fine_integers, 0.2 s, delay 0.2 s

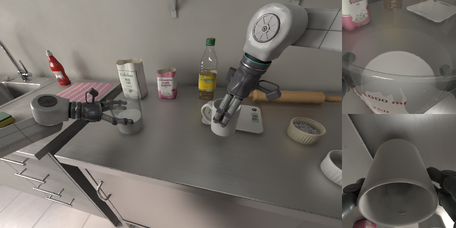R 628 -22 123, 9 24 -97, -93 36 0, 69, tips 0 -46 145, 12 41 146, -12 40 147. L 639 342 74, 58 -70 -41, -77 -64 0, 105, tips 0 61 146, 12 -62 147, -12 -59 147. Camera 246 27 400, 76 25 -60, 26 -96 -7
62828,-2157,12339,-16480,24100,2188,6901,0,-4565,14538,1151,4062,14648,-1151,4030,14652,63890,34186,7448,20889,-9739,13524,10499,0,6133,14620,1152,-6247,14701,-1151,-5905,14731

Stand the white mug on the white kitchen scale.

72095,-4026,13208,-13487,25718,1796,5404,0,-1030,13753,1151,1090,14012,-1151,1067,14010,63922,34173,7450,20890,-9751,13533,9002,0,2443,14544,1151,-3077,14797,-1152,-3044,14733
